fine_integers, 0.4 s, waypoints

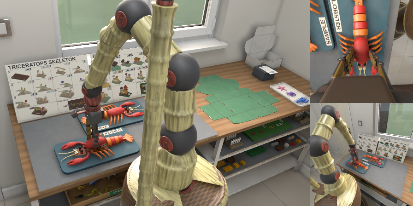R 472 38 80, 0 0 -100, -97 26 0, 52. Base. Camera -407 604 1000, 56 -61 -56, -69 -72 9
47172,3766,8041,19089,-24933,25,5218,0,0,0

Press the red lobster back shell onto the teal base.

47143,3701,7725,19087,-24935,32,4285,17,8,0
